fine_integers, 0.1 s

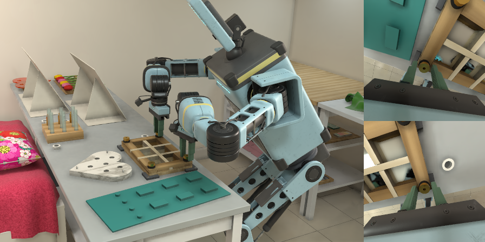R 425 -80 54, 0 0 -100, 22 -97 0, 35. L 359 168 53, 0 0 -100, 45 -89 0, 35. Base. Camera 708 1622 727, -21 -92 -34, -98 21 3
42503,-8009,5445,31208,3536,39,3521,35920,16846,5312,-30541,-7332,69,3512,0,0,0

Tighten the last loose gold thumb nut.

42503,-8011,5445,29572,10597,41,3521,35921,16867,5293,-28118,-14019,70,3512,2,8,0
